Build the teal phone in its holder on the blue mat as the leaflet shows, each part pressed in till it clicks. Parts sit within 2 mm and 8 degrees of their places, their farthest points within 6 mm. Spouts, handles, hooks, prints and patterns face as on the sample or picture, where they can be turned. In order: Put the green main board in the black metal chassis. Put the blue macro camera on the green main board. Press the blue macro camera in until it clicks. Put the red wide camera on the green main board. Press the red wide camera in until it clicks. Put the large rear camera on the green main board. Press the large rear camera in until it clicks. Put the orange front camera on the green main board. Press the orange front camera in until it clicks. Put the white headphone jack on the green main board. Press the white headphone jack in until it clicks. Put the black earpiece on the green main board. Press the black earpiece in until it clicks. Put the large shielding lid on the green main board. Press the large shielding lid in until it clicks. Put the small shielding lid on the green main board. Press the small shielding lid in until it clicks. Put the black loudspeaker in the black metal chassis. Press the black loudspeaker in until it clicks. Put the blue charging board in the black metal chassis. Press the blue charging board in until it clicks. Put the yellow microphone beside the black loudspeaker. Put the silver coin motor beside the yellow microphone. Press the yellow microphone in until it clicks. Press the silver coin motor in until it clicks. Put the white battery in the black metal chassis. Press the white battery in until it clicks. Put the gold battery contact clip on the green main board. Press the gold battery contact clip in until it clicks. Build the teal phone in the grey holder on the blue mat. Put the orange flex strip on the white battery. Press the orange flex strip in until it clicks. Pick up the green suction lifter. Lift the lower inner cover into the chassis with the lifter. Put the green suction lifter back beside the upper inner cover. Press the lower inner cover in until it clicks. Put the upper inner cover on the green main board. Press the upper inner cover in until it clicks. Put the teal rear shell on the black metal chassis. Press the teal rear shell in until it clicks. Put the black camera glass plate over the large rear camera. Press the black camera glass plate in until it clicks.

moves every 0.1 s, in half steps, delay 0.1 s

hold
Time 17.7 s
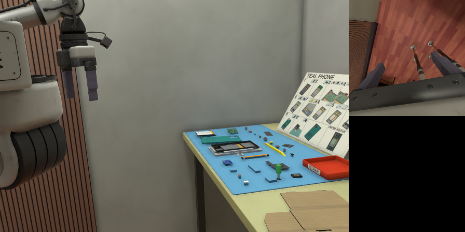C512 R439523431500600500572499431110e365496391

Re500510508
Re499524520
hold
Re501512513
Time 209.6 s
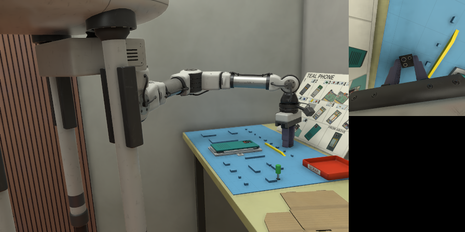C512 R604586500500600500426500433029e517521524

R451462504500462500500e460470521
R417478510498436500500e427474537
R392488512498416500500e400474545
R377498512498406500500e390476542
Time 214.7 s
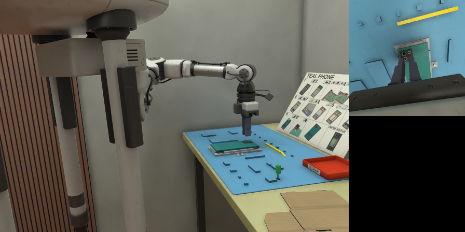C512 R565575504500600499517499401012e482510536

R468430494e469458492
R470438495
R480454497
R490476498
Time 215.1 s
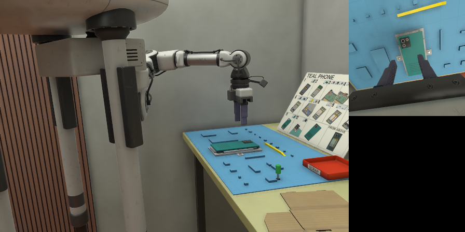C512 R560562503500600500517500401050e476503535

hold
hold
hold
hold
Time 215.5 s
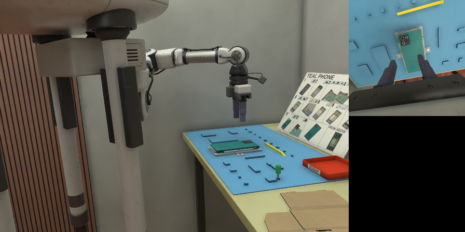C512 R559560503500600500516500401050e475502535

hold
hold
hold
hold
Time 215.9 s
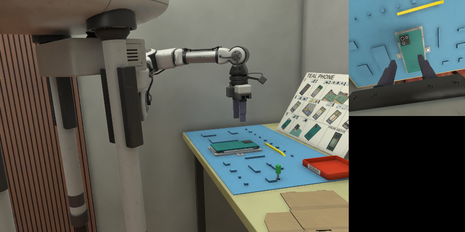C512 R559560503500600500516500401050e475502535

hold
hold
hold
hold
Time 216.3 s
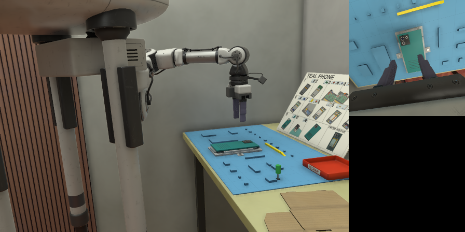C512 R559560503500600499516500401050e475502535

done
